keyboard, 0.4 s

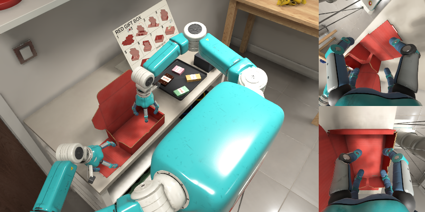R -79 911 731, 0 100 -1, 9 -1 -100, 66, tips 0 -39 127, 41 0 127, 0 41 128, -39 0 127. L -235 931 517, 34 85 40, -55 52 -65, 101, tips 0 57 123, 57 0 123, 0 -57 123, -57 0 123. Base. Camera 1901, -1 76 64, 100 2 0

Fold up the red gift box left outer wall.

R> x19 thumb 0 5 -3 index -8 0 -3 middle 0 -8 -4 ring 7 0 -3 L> x1
